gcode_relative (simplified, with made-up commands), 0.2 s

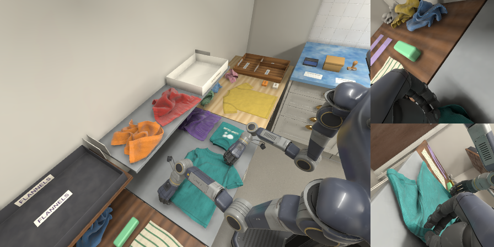R 414 -103 28, 33 36 -87, -3 93 37, 0, tips 15 47 121, 22 59 125, 4 58 124, -13 55 122, -27 56 109. L 612 252 34, 0 0 -100, -42 -91 0, 0, tips 15 -44 122, 20 -57 125, 4 -54 124, -12 -52 122, -28 -53 110. Base. Camera 250 497 978, 43 -56 -71, -84 -54 -8

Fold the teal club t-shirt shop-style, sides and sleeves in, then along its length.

T1 G91 G1 X0.0 Y0.0 Z0.0 A0.0 B0.0 C0.0 S0.3
T2 G91 G1 X2.1 Y1.1 Z11.9
T2 M100 (ring) 0.0 1.3 0.0
